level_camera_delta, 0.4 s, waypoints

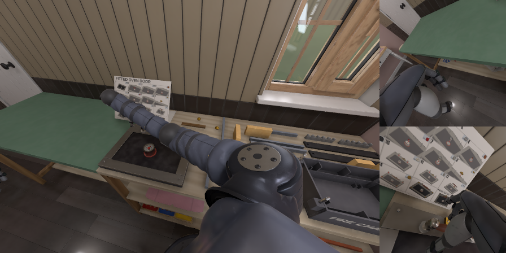R -294 464 578, 1 100 0, 49 0 87, 71, tips 15 -11 123, 16 105 124, 6 43 79, -10 41 66, -21 39 59. L -665 442 190, 0 100 0, 61 0 -79, 29, tips 15 -24 125, 24 -69 125, 6 -69 126, -10 -40 66, -21 -39 60. Base. Head -51 42. Camera 595, 0 67 74, 100 0 0

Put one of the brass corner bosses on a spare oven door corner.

R508487504500500500481t500513501i500485500m500500496r500500500l500501499 L501500500499499501501t500500500m500500500r500501498l500500500 B500500500
